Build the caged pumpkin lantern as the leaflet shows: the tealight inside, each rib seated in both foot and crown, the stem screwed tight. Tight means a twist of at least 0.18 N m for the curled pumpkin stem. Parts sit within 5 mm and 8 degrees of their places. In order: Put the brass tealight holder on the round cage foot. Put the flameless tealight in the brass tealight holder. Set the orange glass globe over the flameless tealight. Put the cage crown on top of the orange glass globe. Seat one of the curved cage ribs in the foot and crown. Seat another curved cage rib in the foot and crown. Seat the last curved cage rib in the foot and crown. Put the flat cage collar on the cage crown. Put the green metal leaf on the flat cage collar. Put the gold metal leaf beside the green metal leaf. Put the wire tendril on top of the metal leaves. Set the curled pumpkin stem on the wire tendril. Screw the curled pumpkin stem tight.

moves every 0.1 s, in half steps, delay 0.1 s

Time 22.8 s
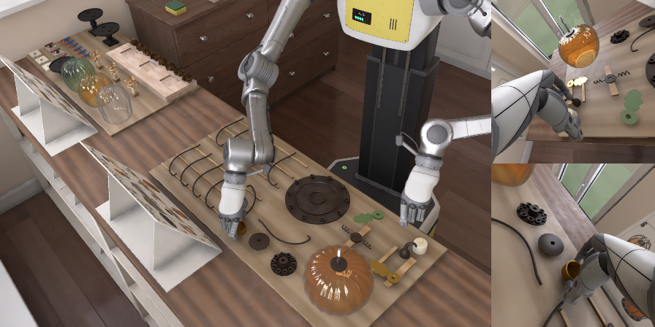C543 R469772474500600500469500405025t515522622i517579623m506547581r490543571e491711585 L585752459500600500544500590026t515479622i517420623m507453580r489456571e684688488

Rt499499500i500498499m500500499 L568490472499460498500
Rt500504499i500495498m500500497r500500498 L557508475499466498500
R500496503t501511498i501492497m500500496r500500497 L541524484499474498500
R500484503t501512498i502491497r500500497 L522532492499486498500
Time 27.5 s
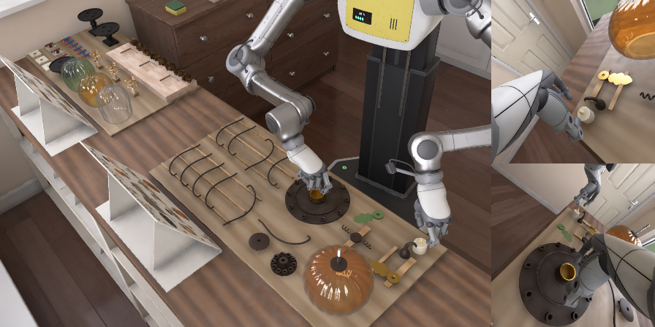C543 R525760502502600498562497421030t514518622i517581623m507548569r489547561e479714604 L591758447500600500487500599026t515479622i517420623m507453580r489456571e675698489

R430472585t500501500m500500506r500499506
R430476588m500499506r500499505
R430480588m500499505
R432480587
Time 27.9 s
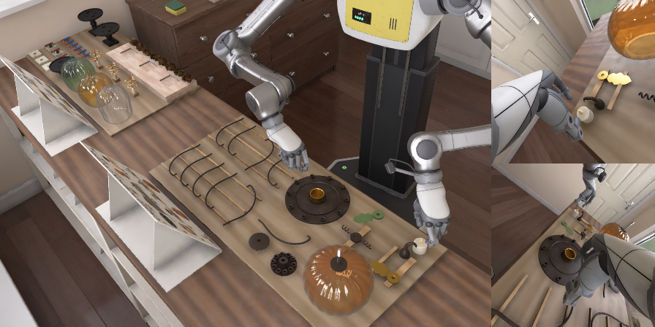C543 R511754519502600498562497421028t515520622i517581623m507548578r489544570e468709622 L591758447500600500487500599026t515479622i517420623m507453580r489456571e675698489

R433482582
R438486576
R454496557
R471506537
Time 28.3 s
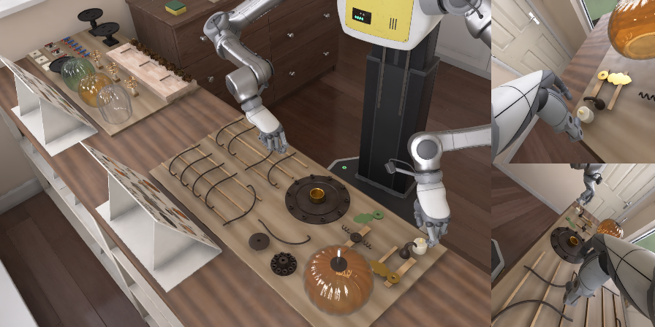C543 R497750536502600498562497421028t515520622i517581623m507547580r489544571e461701641 L591757447500600500487500599026t515479622i517420623m507453580r489456571e675698489

R487506519
hold
hold
hold
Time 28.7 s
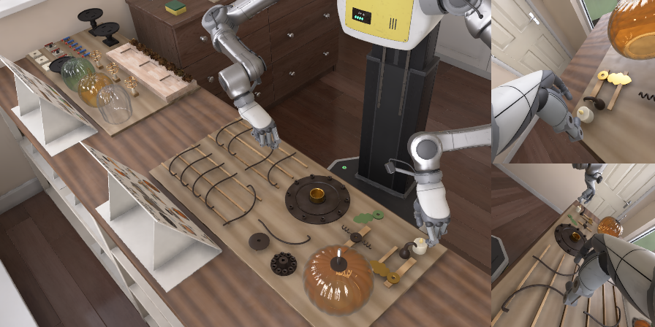C543 R493751541502600498562497421028t515520622i517581623m507547580r489544571e460699646 L591758447500600500487500599026t515479622i517420623m507453580r489456571e675698489

hold
hold
L501498502
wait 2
L501504502
L501514502
L501524502500498500500
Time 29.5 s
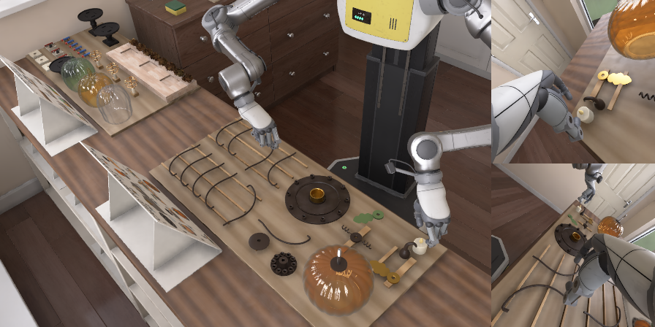C543 R493751541502600498562497421028t515520622i517581623m507547580r489544571e460699646 L591758447500600500487500599026t515479622i517420623m507453580r489456571e675698489

L503532500e493512504
L501534502e493512504
L501534502
L501524502
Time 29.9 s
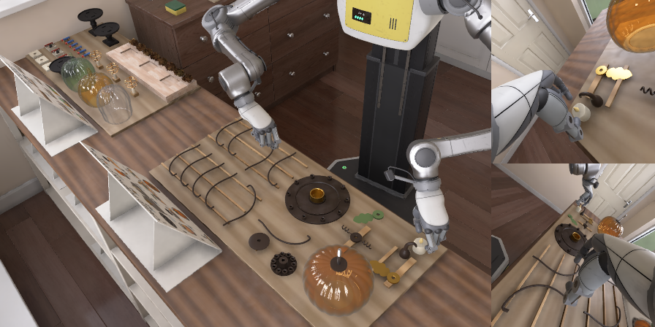C543 R493751541502600498562497421028t515520622i517581623m507547580r489544571e460699646 L591765447501600500486500599026t515479622i517420623m507453580r489456571e674700490

L501514502
hold
hold
L501498502
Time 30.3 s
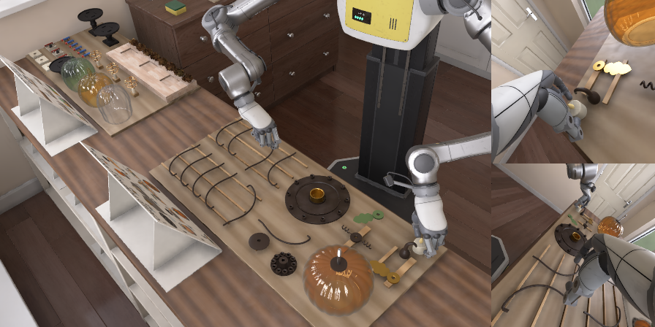C543 R493751541502600498562497421028t515520622i517581623m507547580r489544571e460699646 L591769447500600500486500599026t515479622i517420623m507453580r489456571e674703491

hold
Lt500498500i500502500
Lt501495500i501505500
Lt501495500
Lt501495500i501505500
Lt501495500i500505500
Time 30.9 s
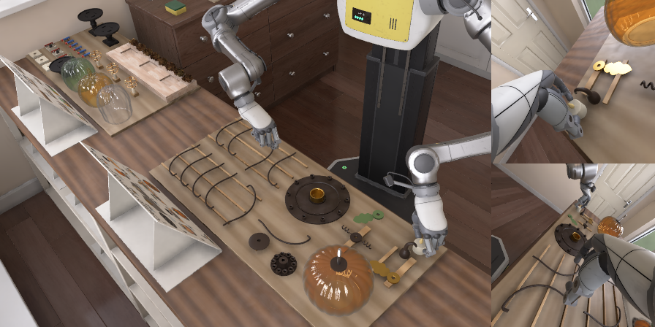C543 R493751541502600498562497421028t515520622i517581623m507547580r489544571e460699646 L591769447500600500486500599019t516475622i518425623m507453580r489456571e674703491

Lt501495500
Lt500497499i500502499
Lt500493498i501506497m500500497r500500498
Lt501489497i502511496r500500497
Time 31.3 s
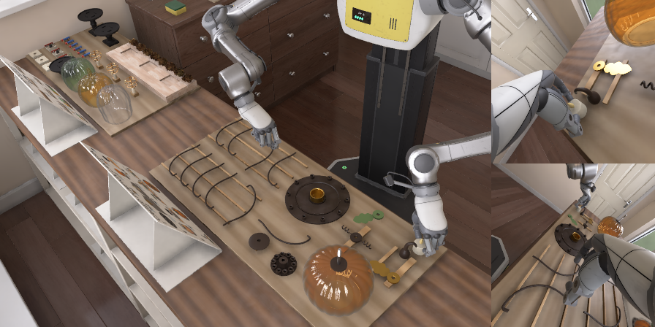C543 R493751541502600498562497421028t515520622i517581623m507547580r489544571e460699646 L591769447500600500486500599017t516473623i517426624m507453580r489456571e674703491

Lt501489497i502511496m500500496r500500497
L500496503t501488497i502512496m500500497r500500497
L500484503t501488497m500500497r500500497
L503466503t501488497m500500497r500500497
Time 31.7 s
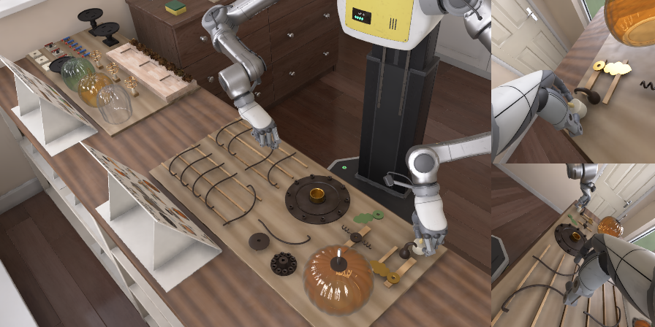C543 R493751541502600498562497421028t515520622i517581623m507547580r489544571e460699646 L591768447500600500486500599015t516472622i518427623m507453575r489456567e674703491

L511448509500498500500t501488497m500500497r500499497
L520436520502498499500t501488497m500500497r500499497e519466489
L528442536505500496500t501488497m500500497r500499497
L529454549506504495500t501488497m500500497r500499497
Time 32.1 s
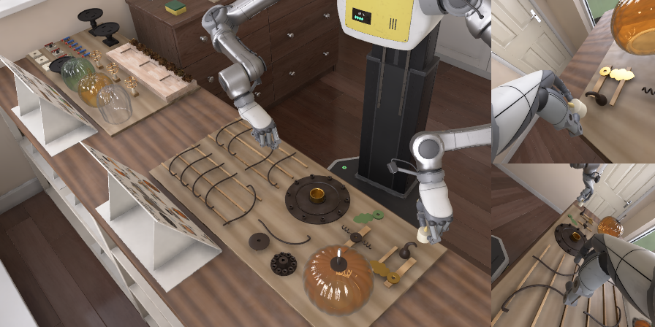C543 R493751541502600498562497421028t515520622i517581623m507547580r489544571e460699646 L594757450501600501485500599015t516472622i518427623m507453572r489455563e677698490

L504474551506512495500t501488497m500499497
L472488544503518495500t501488497r500499498
L439500536500526497500t500488497r500499499
L418504530498532501500t500488497m500499499e446522486
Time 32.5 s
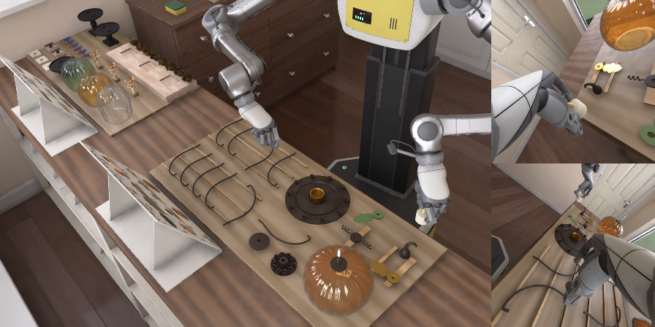C543 R493751541502600498562497421028t515520622i517581623m507547580r489544571e460699646 L592752460504600503495497600016t516472622i518427623m507452568r489454560e679695489

L407506529497534503500t500488497e439522484
L404504529497534505500t500488497e436522486
L405504530497532505500t500488497e436522489
L406504535498532504500t500488497e434520490
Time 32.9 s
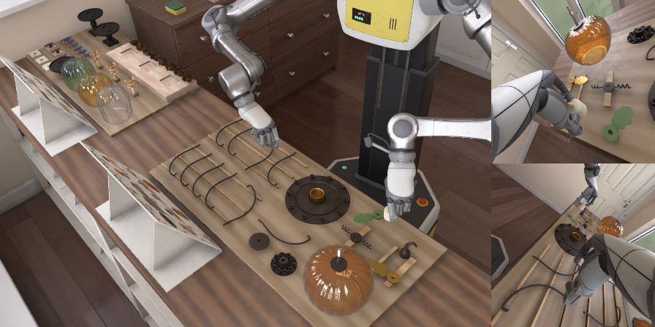C543 R493751540502600498562498421028t515520622i517581623m507547580r489544571e460699646 L572754465503600500520500598016t516472622i518427623m507451567r489454560e667700486

L407502542498534504500t500488497e435518492
L411500549501532504500t500488497e438518495
L416498558501532504500t500488497e438516498
L421496564500530503500t500488497e438514500
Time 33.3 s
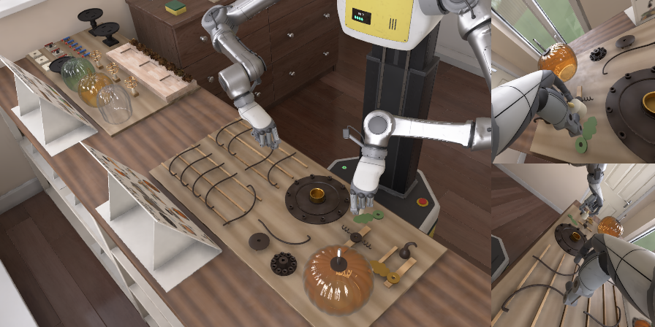C543 R493751541502600498562498421028t515520622i517581623m507547580r489544571e460699646 L552755475501600499543501590016t516472622i518427623m507451567r489454560e653704484

R501498502 L426496570501530502500t500488497e436514502
L431500574501528502500t500488497e436514505
L437504571501526502500t500488497
L448510565503522500500t500488497
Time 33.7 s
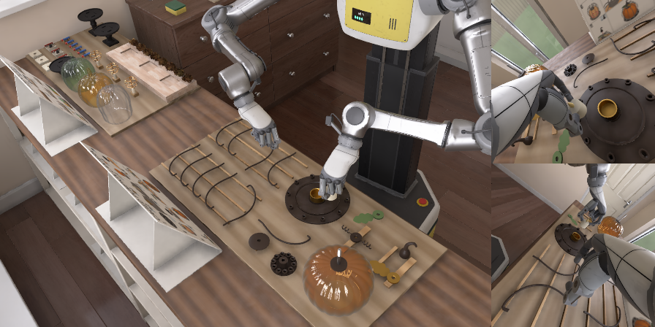C543 R493751541502600498562497421028t515520622i517581623m507547580r489544571e460699646 L535755490500600499562501579016t516472622i518427623m507451567r489454560e639707485

L466518547503516500500t500488497
L484522527501508502500t500488497
L496514511t500488497
Lt500488497
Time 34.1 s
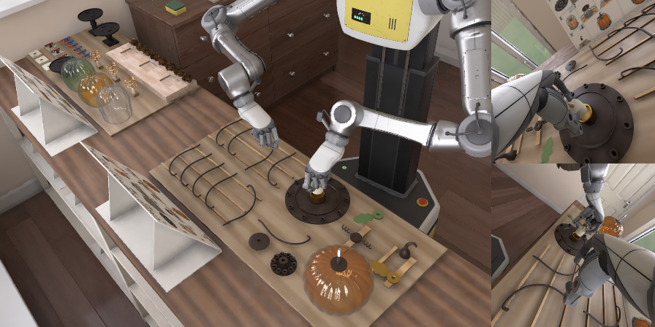C543 R493751541502600498562497421028t515520622i517581623m507547580r489544571e460699646 L528759498501600500569500572016t516472622i518427623m507451567r489454560e631711487

L503498500t500488497
Lt500488497
Lt500488497
Lt500488497
Lt500488497
L504498499t500488497
Lt500488497
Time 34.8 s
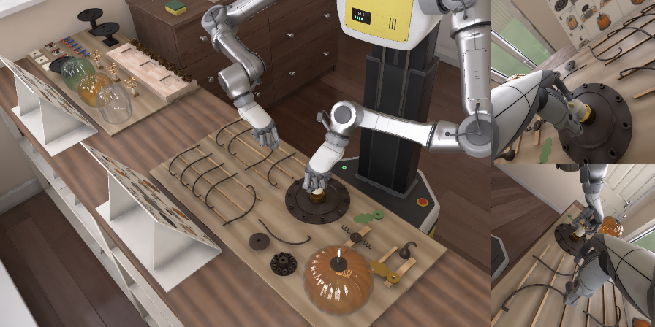C543 R493751541502600498562497421028t515520622i517581623m507547580r489544571e460699646 L528759498500600500569500572016t516472622i518427623m507451567r489454560e631712488

Lt500488497
Lt500488497
Lt500488497
L500502500t500488497
L500506500502502499500t500488497
L503510500t500488497
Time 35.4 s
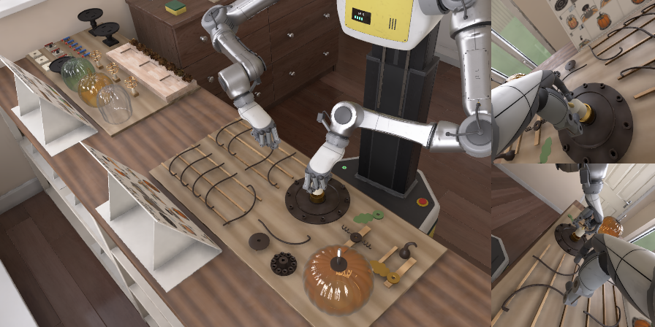C543 R493751541502600498562497421028t515520622i517581623m507547580r489544571e460699646 L528760498500600500569500572016t516472622i518427623m507451567r489454560e631712488

L503512500t500488497
L503514500t500488497
L501512502501500502500t500489497
L501508502t500489497
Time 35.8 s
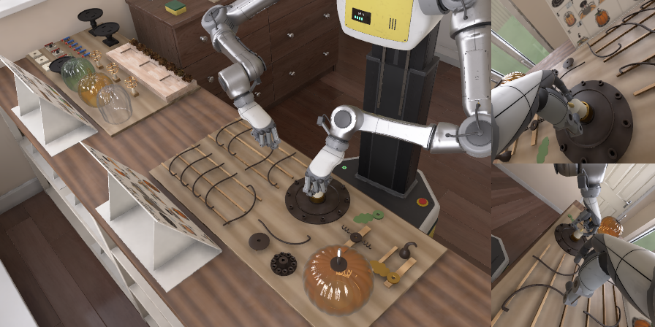C543 R493751541502600498562497421028t515520622i517581623m507547580r489544571e460699646 L529763498501600501570499572016t516472622i518427623m507451567r489454560e631712488

Lt500488497
L503500500t500488497
Lt500488497
Lt500489497
Lt499489497
Lt499489497
L501502502t499488497e496494495
L501508502t499488497
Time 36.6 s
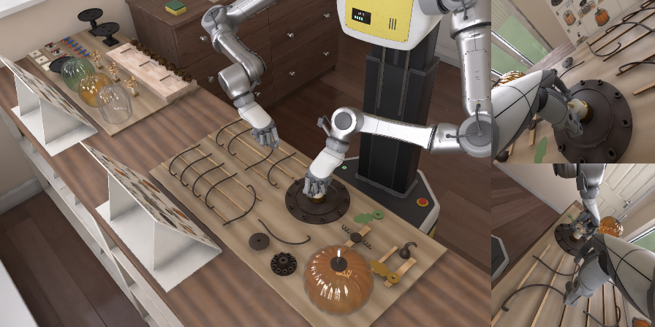C543 R493751541502600498562497421028t515520622i517581623m507547580r489544571e460699646 L529764498500600501570499572016t516472622i518427623m507451567r489454560e632713489

L503510500501500502500t499489497
L503512500t499489497
L503508500t499489497
Lt499488497
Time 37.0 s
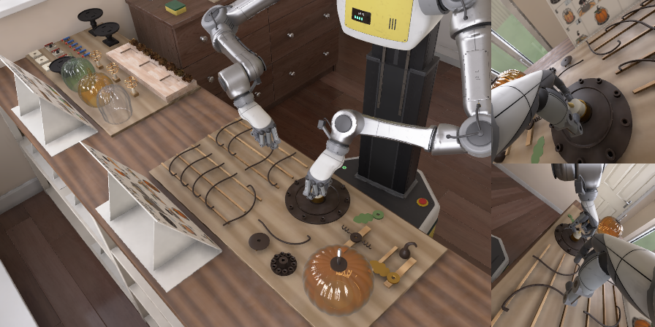C543 R493751541502600498562497421028t515520622i517581623m507547580r489544571e460699646 L529766498500600502570499572016t516472622i518427623m507451567r489454560e632713489

L501500502t499488497
Lt499489497
Lt499489497
Lt500494499i501506499
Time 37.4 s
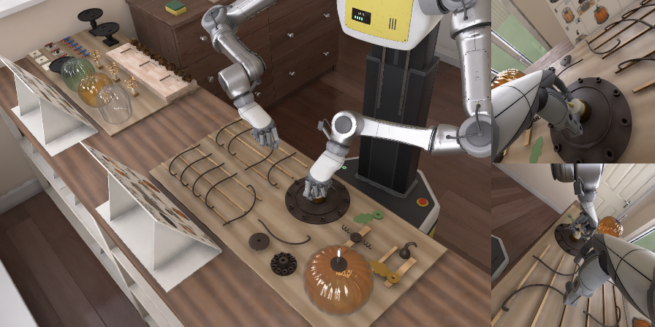C543 R493751541502600498562497421028t515520622i517581623m507547580r489544571e460699646 L529767498500600502570499572016t516472622i518427623m507451567r489454560e632713489

L503500500t500499500i500501500
Lt500501500i500499500
hold
L501498502t500501500i500499500
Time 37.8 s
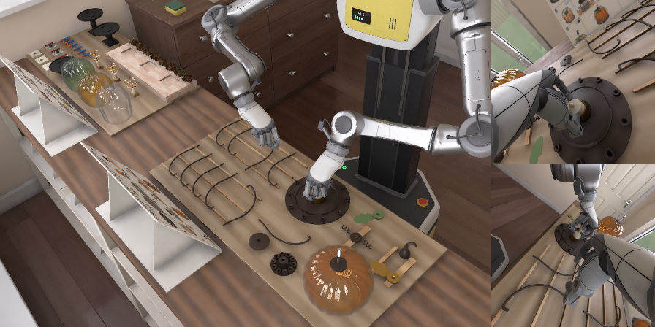C543 R493751541502600498562497421028t515520622i517581623m507547580r489544571e460699646 L529767498500600502570499572018t516473622i518426623m507451567r489454560e632713489

L501496502i500499500
L500488500t500503500i500497500
L502472499
L503454497t500502500m500500501r500501501
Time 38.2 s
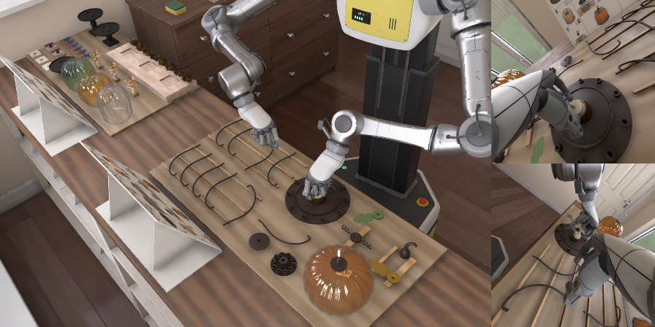C543 R493751541502600498562497421028t515520622i517581623m507547580r489544571e460699646 L529765498500600502570499572021t515475622i518424623m507451567r489454560e632713489

L502438490500504500500m500501506r500502505
L501428470500510500500i499500500m500502508r500503507e503450463
L503428442500518500500m500502508r500502508e517432455
L505432422500524500500m500500506r500501506e527422454
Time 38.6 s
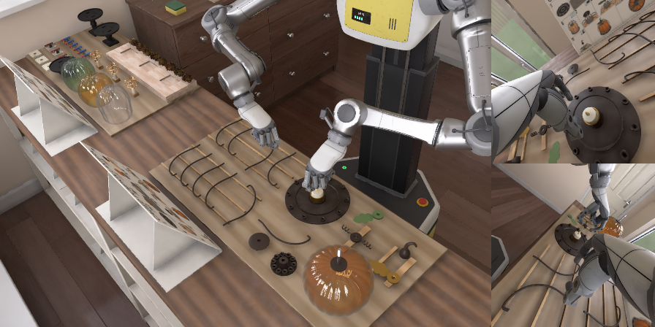C543 R493751541502600498562497421028t515520622i517581623m507547580r489544571e460699646 L529752493500600502573499568022t515476622i517423623m507453574r489456566e633707484

L506438411500526500500m500500505r500500504
L505444407500526500500
L505448407500528500500
L505448407498528501500
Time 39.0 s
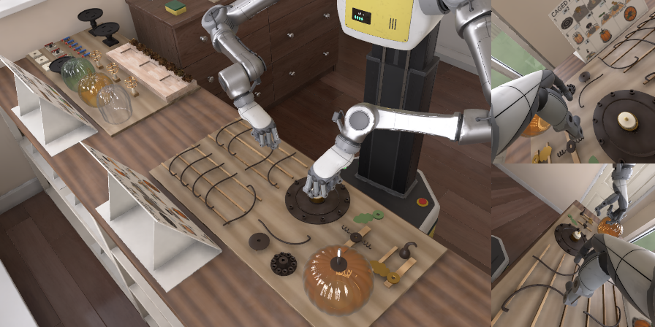C543 R493751541502600498562497421028t515520622i517581623m507547580r489544571e460699646 L530739474501600501585499552022t515476622i517423623m507453580r489457571e639690475

L505448407498528501500
L505448407498528501500
L506448405501528502500
L506450405500528500500
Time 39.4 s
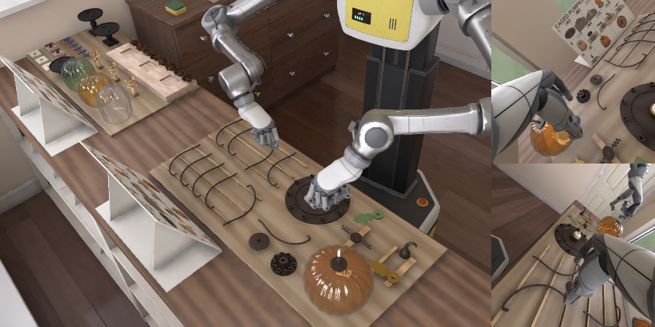C543 R493751541502600498562497421028t515520622i517581623m507547580r489544571e460699646 L530729453501600500595499532022t515476622i517423623m507453580r489457571e642675470

L504448405498528501500
L504452405498528501500
L504456405498528501500
L504470415498526501500
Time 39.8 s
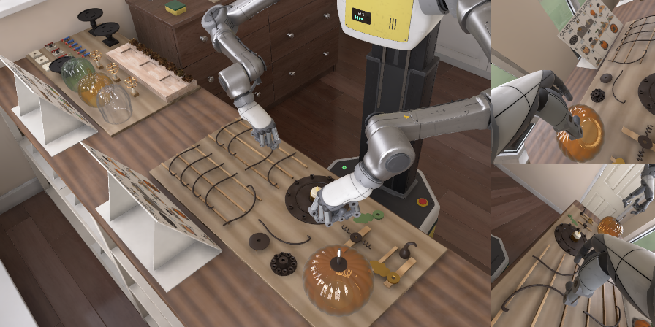C543 R493751541502600498562497421028t515520622i517581623m507547580r489544571e460699646 L531719431501600500599499511022t515476622i517423623m507453580r489457571e638663468

L505492428497524500500
L504514449497518500500
L502528475
L502524493499502498500
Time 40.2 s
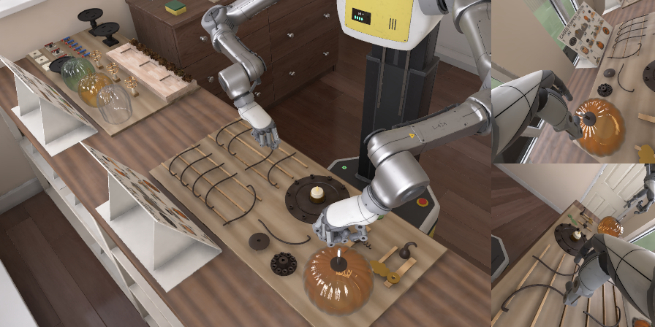C543 R493751540502600498562498421028t515520622i517581623m507547580r489544571e460699646 L532719417500600500600500496022t515476622i517423623m507453580r489457571e626663468

L503510500
hold
hold
hold
hold
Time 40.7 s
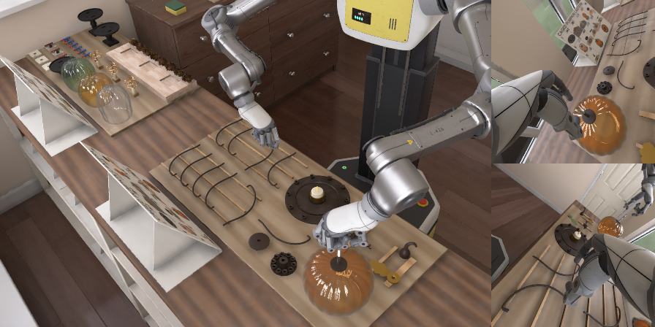C543 R493751541502600498562497421028t515520622i517581623m507547580r489544571e460699646 L532721417500600500600500495022t515476622i517423623m507453580r489457571e624664468

hold
L501498504
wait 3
L503502503t500496500i500503500
L503508503t501495500i501504500
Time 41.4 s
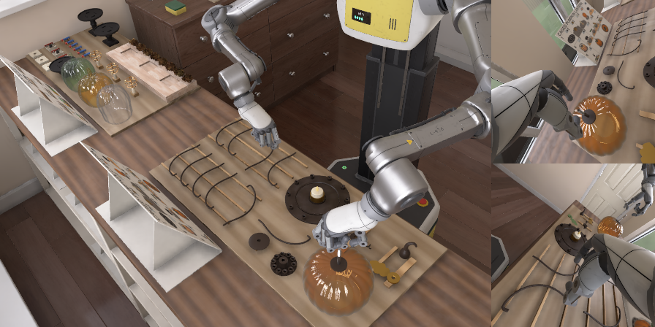C543 R493751541502600498562497421028t515520622i517581623m507547580r489544571e460699646 L532721417500600500600500495022t515476622i517423623m507453580r489457571e624664468

L500516503t501495500i501504500
L500522503t501495500i501504501
L500524503t501495500i500504501
L501524502t500499500i499500500
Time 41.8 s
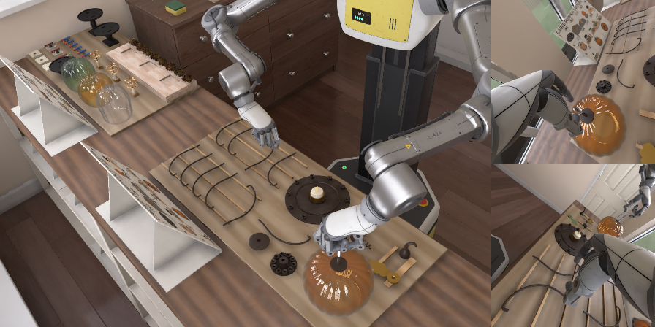C543 R493751541502600498562497421028t515520622i517581623m507547580r489544571e460699646 L532725417501600500600499495014t516471622i518427623m507453580r489457571e624666469

L501526504t500496499i500504498m500500499
L501524504t500499500i500502500m500499500
L501518502t500496499i500505499
L501510502t500493498i501507498m500500497r500499497e487502503
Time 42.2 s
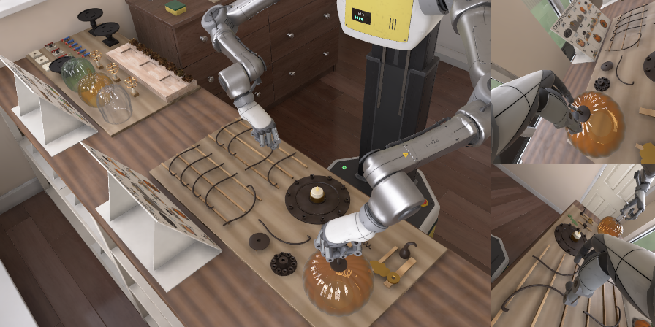C543 R493751541502600498562497421028t515520622i517581623m507547580r489544571e460699646 L532731417501600500600499495009t517467622i518431623m507453579r489457571e623670469

L501504504t500501500i500500501m500500501r500500501e487500500
Li500498501r500500501e491500502
hold
hold
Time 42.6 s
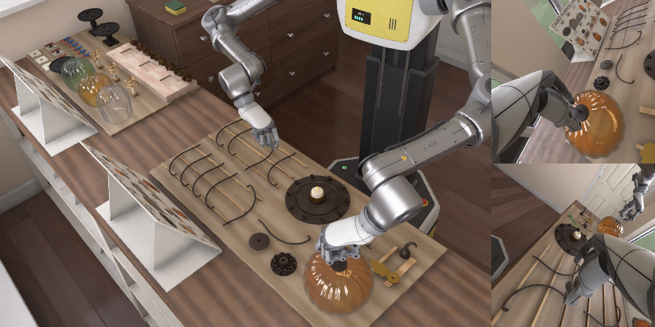C543 R493751541502600498562497421028t515520622i517581623m507547580r489544571e460699646 L531733417501600500600499495007t517466621i518432624m507453579r489457571e622670470

L501498502t500499501i500502500
Lt500496500i500505500
hold
Lt501495500i501505500
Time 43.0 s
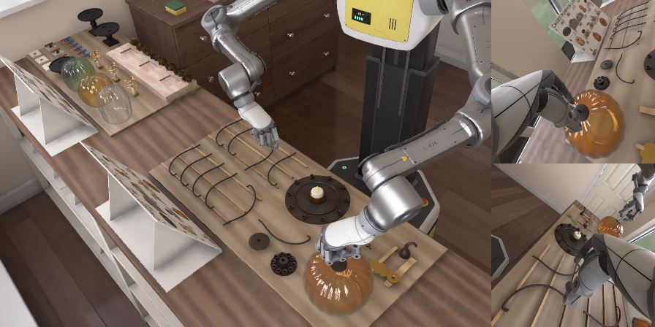C543 R493751541502600498562497421028t515520622i517581623m507547580r489544571e460699646 L531733417501600500600499495006t517465622i518434624m507453580r489457571e622670470

Lt501496500i501505500
Lt501496500i501505500
Lt501495500i500505500
Lt500499500i499500500
Lt500493498i501507496m500500498r500500499
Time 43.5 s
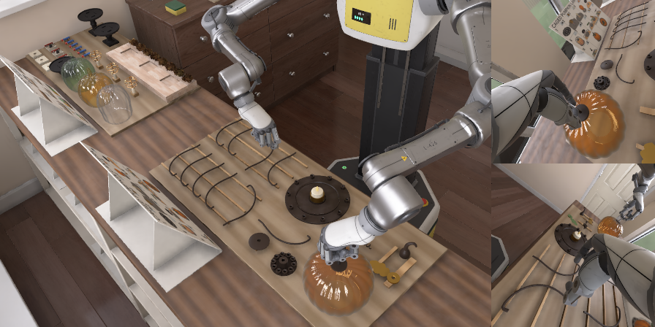C543 R493751541502600498562497421028t515520622i517581623m507547580r489544571e460699646 L531733417500600500600500495000t518460622i519440625m507453580r489457571e622670470

Lt501486494i503515491m500500496r500500497
L503496503t502480490i504520487
L503486503t502481491i504519488m500500497r500500497
L503470503t502480491i504519489m500500497r500500497
L501450510t502480491m500500497r500500497
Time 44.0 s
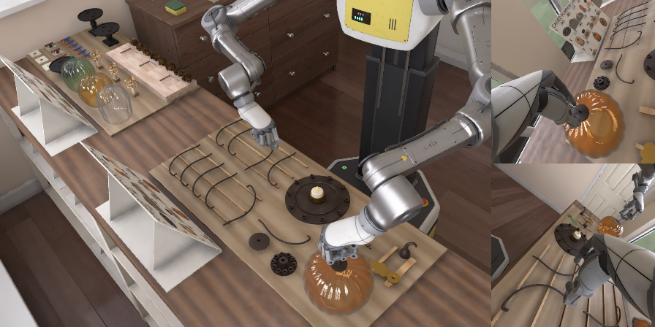C543 R493751540502600498562497421028t515520622i517581623m507547580r489544571e460699646 L532733417501600500600499495000t518459622i520441623m507453577r489457568e623670469

L501438523t502480491m500500497r500500497
L501434544t502479490m500500497r500499497
L499440564t502479490i504519488m500500497r500499497
L499456579t502480490m500500497r500499497e539478496
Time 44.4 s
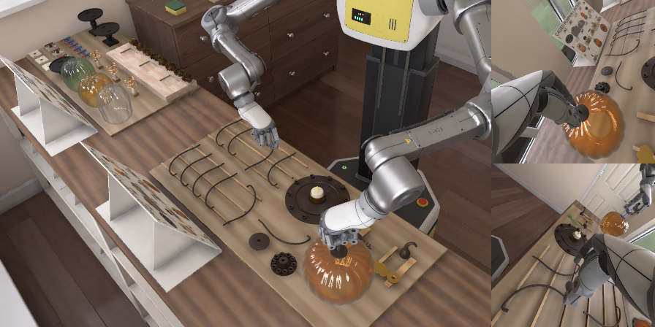C543 R493751540502600498562497421028t515520622i517581623m507547580r489544571e460699646 L531722421500600499600500495000t518459622i519442624m507453573r489456564e628664468

L499470585t502480490m500500497e531482497
L498476588t502480490m500499497r500499498e528488500
L498480588t502480490e524494501
L500484589t502480490r500498499e516496500
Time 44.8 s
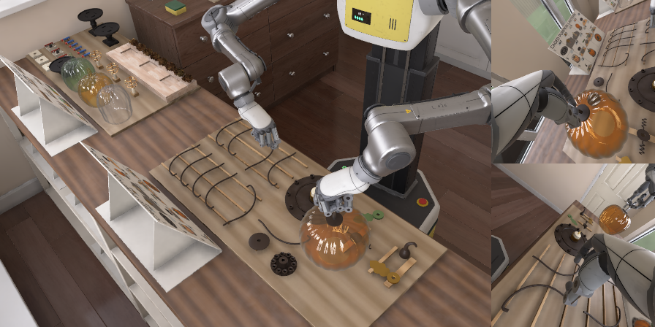C543 R493751540502600498562497421028t515520622i517581623m507547580r489544571e460699646 L531715439500600499600500495000t518459622i520442624m507452569r489455561e638660468

L498484588t502480490e514498501
L498482588t502480490e508498501
L498482588t502480490e503500500
L498484588t502480490e500500500
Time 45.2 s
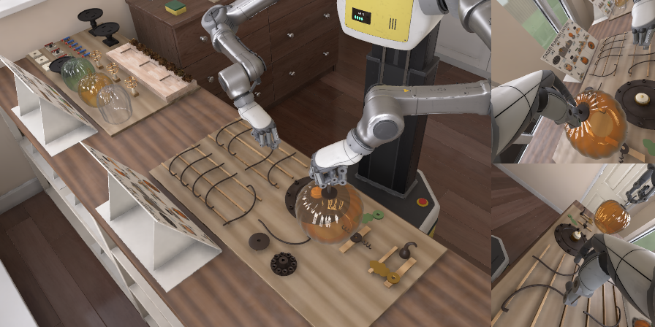C543 R493751540502600498562497421028t515520622i517581623m507547580r489544571e460699646 L530712457500600499600500496000t518459622i520442624m507452568r489453560e643659468

L498484588t502480490e494502500
L498484588503502500500t502480490e492502499
L500484589t502480490e489504499
L500488589t502480490e482510500
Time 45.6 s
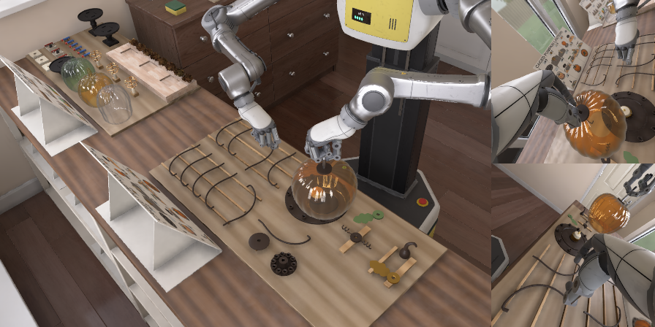C543 R493751541502600498562497421028t515520622i517581623m507547580r489544571e460699646 L529709476500600499600500495000t518459622i520442624m507452568r489453560e643659468

L500496587t502480490e474516501
L499510577t502480490e477522501
L500526562t502480490
L501540538t502480490
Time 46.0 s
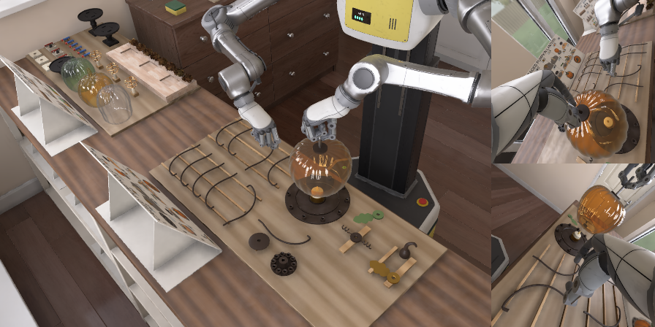C543 R493751541502600498562497421028t515520622i517581623m507547580r489544571e460699646 L529709494500600500600500495000t518459622i520442624m507452568r489453560e639663468

L502550514t502480490
L501550504t502480490
L501548502t502480490
L503538503t502480490
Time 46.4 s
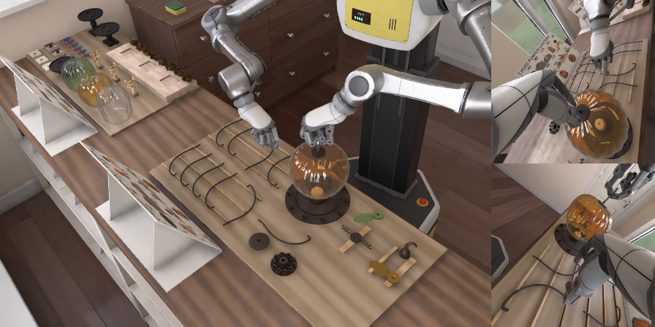C543 R493751541502600498562497421028t515520622i517581623m507547580r489544571e460699646 L529720499500600500600500495000t518459622i520442624m507452568r489453560e638671469

L503526503t502479490
L503512500t502479490
Lt502480490
Lt502480490
